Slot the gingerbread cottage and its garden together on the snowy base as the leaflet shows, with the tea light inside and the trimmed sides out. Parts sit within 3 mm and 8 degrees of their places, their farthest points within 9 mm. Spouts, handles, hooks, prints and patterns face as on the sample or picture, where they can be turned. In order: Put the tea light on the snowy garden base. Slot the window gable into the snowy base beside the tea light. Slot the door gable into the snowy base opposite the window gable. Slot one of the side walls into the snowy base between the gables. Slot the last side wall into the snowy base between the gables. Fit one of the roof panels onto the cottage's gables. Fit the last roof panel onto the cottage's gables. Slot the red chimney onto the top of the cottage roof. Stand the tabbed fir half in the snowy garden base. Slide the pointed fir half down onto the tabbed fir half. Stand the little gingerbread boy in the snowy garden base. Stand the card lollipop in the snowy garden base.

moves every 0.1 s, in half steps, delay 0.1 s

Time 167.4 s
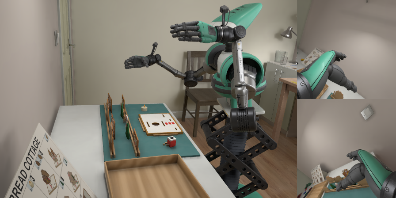C518 R486573632498514401401486501096t515488623i521606624m504606625r487607622l472604602e577612713 L530518508409530527538537585096t515512623i521394624m504394625r487393622l472396602e598595494

hold
R502492500e501490504 L502492500e493496503
R502476500e502468509 L504478501e484484507
R504456501500500502500e504444511 L506458501500500502500e481468513
R504444501e504432509 L508444500e481456513
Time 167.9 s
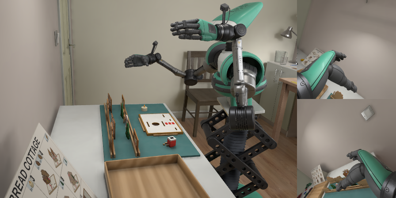C518 R486570632498514401401486500096t515488623i521606624m504606625r487607622l472604602e577609714 L530515509409530527538537585096t515512623i521394624m504394625r487393622l472396602e597594494

R504440501e503430507 L504440501e482448511
R500448500e504438503 L500448500e486454511
R498460500e506446499 L496458501e487462516
R496466499e507450497 L496464499e486468520
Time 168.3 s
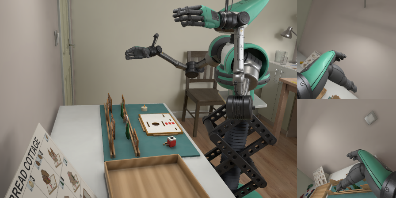C518 R486559632497513401401485500096t515488623i521606624m504606625r487607622l472604602e578596716 L531504508408530527537537585096t515512623i521394624m504394625r487393622l472396602e593584496

R496476499500500498500e509454496 L496472499e485478526
R498490500e507472497 L496488501500500498500e483492523
L496500501e487502516
Le493504503
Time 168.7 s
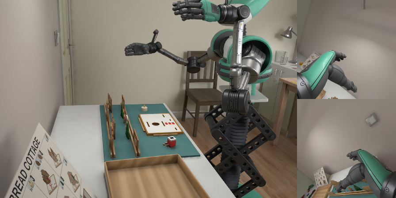C518 R486554631498513401401485500096t515488623i521606624m504606625r487607622l472604602e580587715 L530499508409530527538537585096t515512623i521394624m504394625r487393622l472396602e590579501

R498498502
hold
R502496500
B500503502
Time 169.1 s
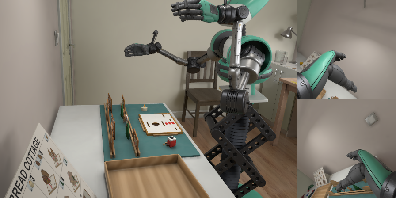C518 R485556632498514401401486500096t515488623i521606624m504606625r487607622l472604602e580587715 L529500509409531527538537585096t515512623i521394624m504394625r487393622l472396602e589579501

B499511509
B497523518
B496534527
B495543534
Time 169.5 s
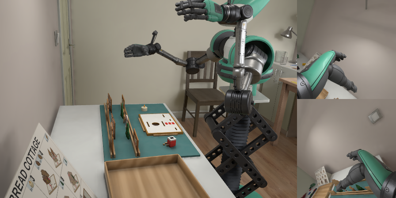C518 R485556623501513401401486497096t515488623i521606624m504606625r487607622l472604602e578587710 L533500502408531524535537586096t515512623i521394624m504394625r487393622l472396602e592579496

B494549539
B493552541
B493550540
B494545536
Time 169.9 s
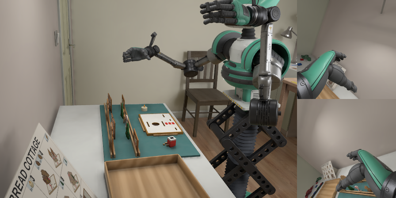C518 R488555591510514401402486488096t515488623i521606624m504606625r487607622l472604602e571587685 L547500474406531516527537589096t515512623i521394624m504394625r487393622l472396602e607579475

B495537530
B497527522
B498515512
hold
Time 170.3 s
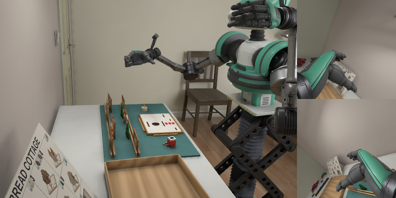C518 R493555562519514403403486479096t515488623i521606624m504606625r487607622l472604602e567587664 L562500451405530508519536591096t515512623i521394624m504394625r487393622l472396602e622579458

hold
hold
hold
hold
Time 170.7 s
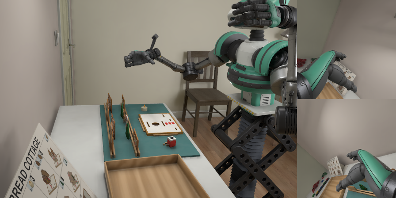C518 R493555562519513403403486479096t515488623i521606624m504606625r487607622l472604602e567587663 L563500451405531507519537591096t515512623i521394624m504394625r487393622l472396602e623579457

hold
hold
hold
hold
